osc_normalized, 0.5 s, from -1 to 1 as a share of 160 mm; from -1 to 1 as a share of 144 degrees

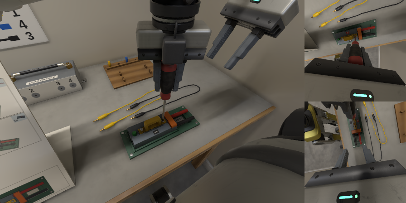R 269 -319 222, 3 47 -88, 100 -6 0, 44. L 286 -180 187, 0 0 -100, -50 -87 0, 29. Base. Head -30 47. Camera 108 -40 374, 59 -34 -73, -50 -86 0

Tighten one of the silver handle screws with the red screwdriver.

[0.000, 0.000, 0.000, 0.000, 0.000, 0.000, 0.19, -0.002, -0.005, 0.019, 0.002, -0.002, 0.165, 1.00, 0.000, 0.000, 0.000, 0.000, 0.000]
